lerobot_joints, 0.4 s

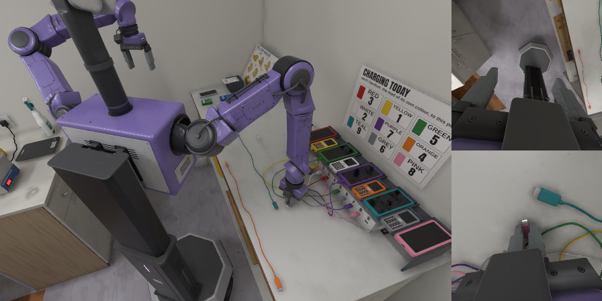R joints 133 41 -41 121 85 -10 71, 217 -506 15, 0 0 -100, 42 91 0, 11. L joints 156 43 60 107 97 120 -167, 388 172 487, 0 0 -100, 0 -100 0, 94. Torso joints 833. Base. Camera -364 -493 828, 68 30 -67, 33 -94 -9
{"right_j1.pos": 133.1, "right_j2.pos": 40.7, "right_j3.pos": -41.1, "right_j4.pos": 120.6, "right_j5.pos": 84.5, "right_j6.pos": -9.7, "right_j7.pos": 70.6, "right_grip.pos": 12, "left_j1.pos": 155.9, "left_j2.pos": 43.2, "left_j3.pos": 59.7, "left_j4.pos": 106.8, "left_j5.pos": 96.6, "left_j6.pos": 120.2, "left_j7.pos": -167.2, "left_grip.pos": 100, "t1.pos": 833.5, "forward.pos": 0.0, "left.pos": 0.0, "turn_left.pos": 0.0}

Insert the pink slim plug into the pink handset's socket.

{"right_j1.pos": 136.8, "right_j2.pos": 43.2, "right_j3.pos": -43.9, "right_j4.pos": 121.8, "right_j5.pos": 86.1, "right_j6.pos": -7.7, "right_j7.pos": 61.4, "right_grip.pos": 0, "left_j1.pos": 156.0, "left_j2.pos": 43.3, "left_j3.pos": 59.8, "left_j4.pos": 106.9, "left_j5.pos": 96.6, "left_j6.pos": 120.3, "left_j7.pos": -167.1, "left_grip.pos": 100, "t1.pos": 833.6, "forward.pos": 0.1, "left.pos": 0.0, "turn_left.pos": 0.0}
